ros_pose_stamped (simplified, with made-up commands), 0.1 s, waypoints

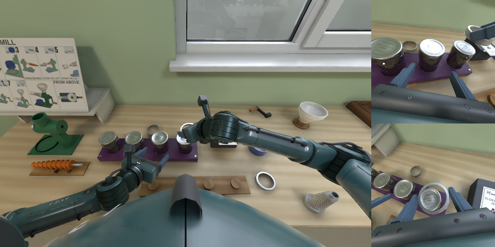R 457 -15 159, 60 37 -71, 52 -85 0, 72. L 391 116 90, 82 -29 -50, -34 -94 0, 83. Base. Head 0 47. Camera 109 0 564, 68 0 -73, 0 -100 0
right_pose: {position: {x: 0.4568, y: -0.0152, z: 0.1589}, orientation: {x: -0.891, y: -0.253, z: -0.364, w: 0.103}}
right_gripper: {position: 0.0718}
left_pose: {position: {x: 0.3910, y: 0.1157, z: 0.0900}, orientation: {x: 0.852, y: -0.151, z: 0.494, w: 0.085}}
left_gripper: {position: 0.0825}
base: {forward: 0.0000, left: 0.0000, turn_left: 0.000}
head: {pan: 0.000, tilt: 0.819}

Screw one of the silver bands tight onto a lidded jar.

right_pose: {position: {x: 0.4474, y: -0.0058, z: 0.1608}, orientation: {x: -0.888, y: -0.261, z: -0.362, w: 0.106}}
right_gripper: {position: 0.0618}
left_pose: {position: {x: 0.3911, y: 0.1156, z: 0.0900}, orientation: {x: 0.852, y: -0.151, z: 0.494, w: 0.085}}
base: {forward: 0.0006, left: -0.0003, turn_left: 0.001}
head: {pan: 0.002, tilt: 0.818}
